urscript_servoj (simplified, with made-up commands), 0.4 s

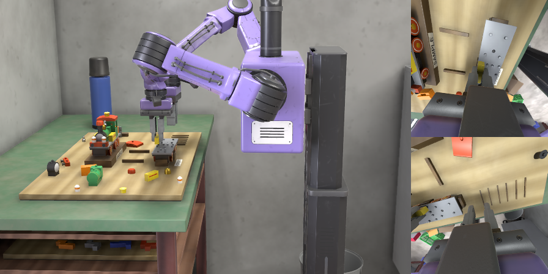R joints 161 46 21 131 -39 -72 72, 383 -237 106, 0 0 -100, -6 -100 0, 23. L joints 115 5 72 96 -41 -86 20, 404 -74 90, 0 0 -100, -100 -3 0, 12. Torso joints 706. Base. Camera 53 1684 526, 11 -96 -24, -99 -11 -2
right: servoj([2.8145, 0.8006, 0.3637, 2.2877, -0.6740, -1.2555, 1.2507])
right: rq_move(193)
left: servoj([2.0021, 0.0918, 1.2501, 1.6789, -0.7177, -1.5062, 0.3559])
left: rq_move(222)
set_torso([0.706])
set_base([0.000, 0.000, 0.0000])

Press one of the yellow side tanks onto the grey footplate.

right: servoj([2.6765, 0.9696, 0.5349, 2.2790, -0.7352, -1.4607, 0.4949])
left: servoj([2.0025, 0.0938, 1.2483, 1.6812, -0.7184, -1.5036, 0.3557])
left: rq_move(255)
set_torso([0.705])
set_base([0.000, 0.000, 0.0001])
